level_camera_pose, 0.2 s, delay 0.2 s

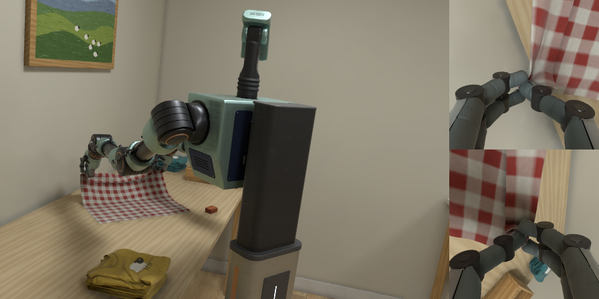R -270 514 1970, -42 69 59, -66 -68 33, 0, tips 0 -7 143, 12 3 145, -12 4 144. L -538 513 1752, -42 69 59, 48 72 -50, 0, tips 0 4 143, 12 -4 145, -12 -5 145. Base. Camera 646, 2 19 98, 99 -12 0
R433629743458569559434432533000t500500500i500500500m500500500 L365628688458569559548572450000t500500500i500500500m500500500 B500500500

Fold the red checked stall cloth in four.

R433637743t500518490i500485492m500486493 L365637688t500481489i500516492m500516492
